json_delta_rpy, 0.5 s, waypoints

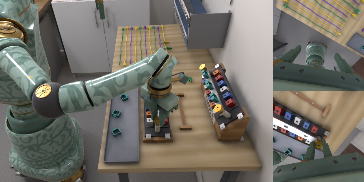R 533 -531 83, 0 0 -100, 44 -90 0, 23. L 457 48 228, 0 0 -100, 0 -100 0, 110. Camera 360 -968 625, 18 72 -67, 96 -27 -4

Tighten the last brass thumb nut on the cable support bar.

{"right": {"position": {"x": -0.5, "y": 0.1, "z": 0.2}, "rotation": {"roll": 0.0, "pitch": 0.1, "yaw": -15.2}, "grip": 0.00}, "left": {"position": {"x": -0.3, "y": 0.5, "z": 0.2}, "rotation": {"roll": 0.0, "pitch": -0.1, "yaw": 0.0}}}
